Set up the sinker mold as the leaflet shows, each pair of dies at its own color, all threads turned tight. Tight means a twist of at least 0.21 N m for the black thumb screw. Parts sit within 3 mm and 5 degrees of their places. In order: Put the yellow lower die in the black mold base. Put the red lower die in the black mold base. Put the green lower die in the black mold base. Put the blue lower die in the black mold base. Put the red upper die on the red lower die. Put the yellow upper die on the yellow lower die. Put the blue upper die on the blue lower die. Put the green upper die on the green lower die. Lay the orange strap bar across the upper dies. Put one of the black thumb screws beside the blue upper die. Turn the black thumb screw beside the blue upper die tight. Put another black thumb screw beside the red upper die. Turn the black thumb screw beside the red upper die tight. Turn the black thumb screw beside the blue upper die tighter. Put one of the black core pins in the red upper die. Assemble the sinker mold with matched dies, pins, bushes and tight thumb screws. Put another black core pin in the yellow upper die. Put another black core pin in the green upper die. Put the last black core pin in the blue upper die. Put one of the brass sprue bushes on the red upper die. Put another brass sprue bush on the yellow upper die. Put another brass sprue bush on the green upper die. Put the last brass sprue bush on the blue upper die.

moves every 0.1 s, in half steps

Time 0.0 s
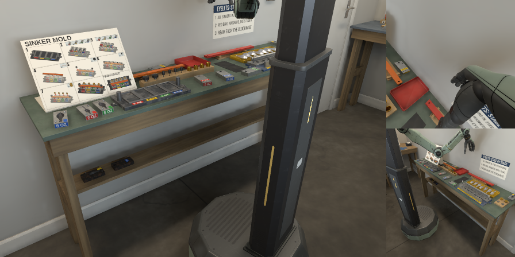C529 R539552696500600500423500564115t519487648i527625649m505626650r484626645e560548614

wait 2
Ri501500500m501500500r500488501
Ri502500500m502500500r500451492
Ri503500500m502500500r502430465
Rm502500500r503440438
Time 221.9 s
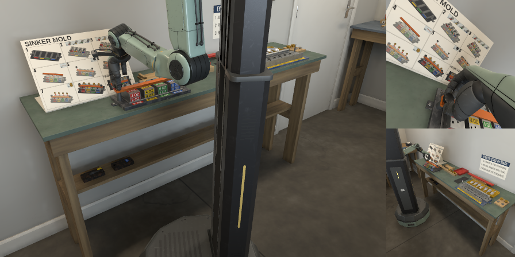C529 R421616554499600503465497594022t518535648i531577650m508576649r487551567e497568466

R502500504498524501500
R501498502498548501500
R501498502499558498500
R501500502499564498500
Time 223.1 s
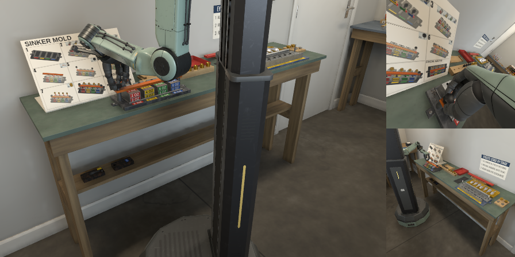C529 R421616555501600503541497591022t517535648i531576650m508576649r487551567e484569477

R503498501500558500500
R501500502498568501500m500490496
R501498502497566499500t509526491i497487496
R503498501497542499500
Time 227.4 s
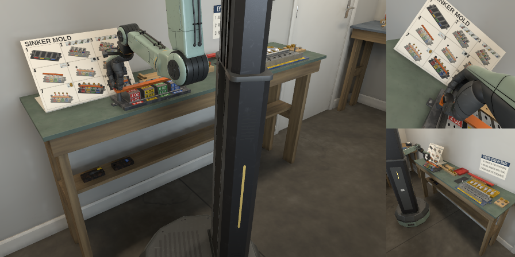C529 R421616555498600502442497582022t520536648i531577649m508577649r487549575e497568464

R500500500500532500500t503533487r500500497
R500500500500544500500r500501497
R501498502500550500500t505532488m500485494r500501497
R501498502500554500500t508530489i497486496r500501497
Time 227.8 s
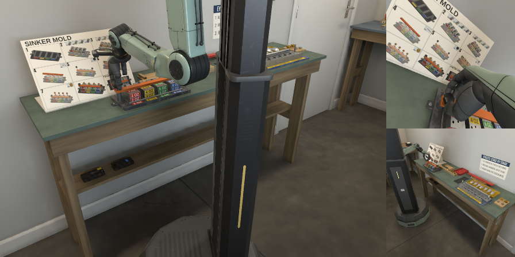C529 R421616554498600502469497595020t514537648i532576649m507576649r487550571e497568466

R502498504501546497500t510529490i496488496m500486494r500501497
R503498503501526497500t513527491i496490496m500486494
Rt514525492i497491497m500487495r500501498
Rt514523493i497492497m500488495r500501499
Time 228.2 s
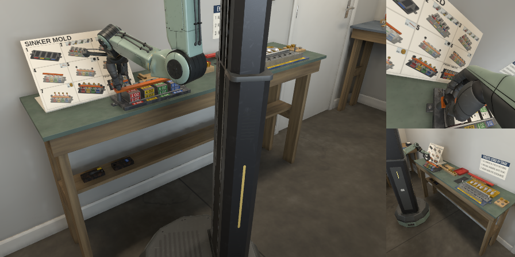C529 R421616554500600504490496599020t512537647i532575649m507577650r487551569e495568469

Rt515523493
R505498502498514501500t515522493m500489495
R505498502498540501500
R503498503499550498500t514523493m500488495
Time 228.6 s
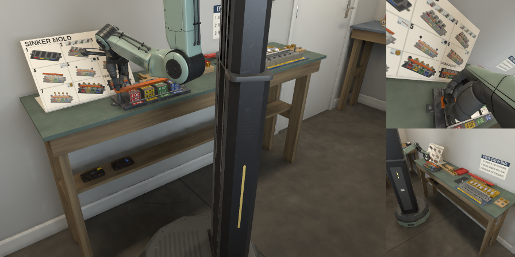C529 R421616554499600503503497600021t514536648i532575649m508577649r487551568e493568471

R503498503501532497500t514525492i496490497m500487495
R503498503500512500500t515527491i496487496
R501498502
hold
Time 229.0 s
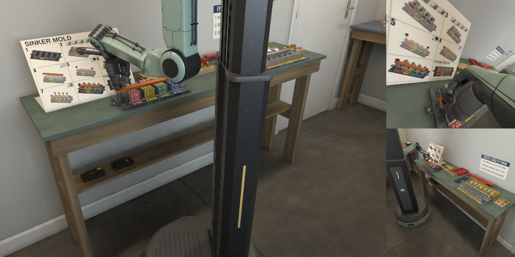C529 R422616554500600503516497599021t517536648i530577649m508575649r487551568e491569473

R496498502499512498500
R496500502500538500500
R496500502500560500500
R496498502498568501500
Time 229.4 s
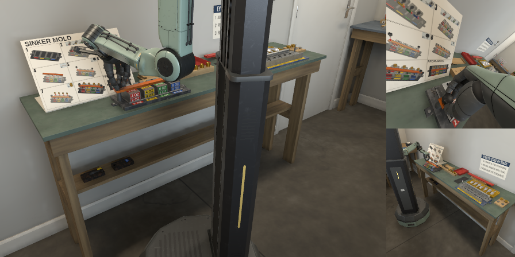C529 R422616554501600503540497592020t515536648i531577649m508574649r487551568e485569477

R495498502498560501500t517526491m499491496
R495498502499534498500m499493497
Rt520524492m500497499
hold
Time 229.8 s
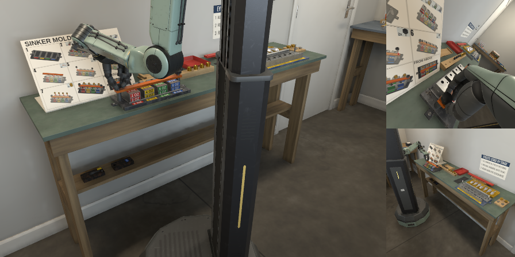C529 R422616554502600503563496577017t513538647i530578650m507570647r487551568e478568481

Rt518522493m500498500
Rt511513497i499491498m500499500
R491496509t502502500i500498500
Rt500499500i500501500m500500499
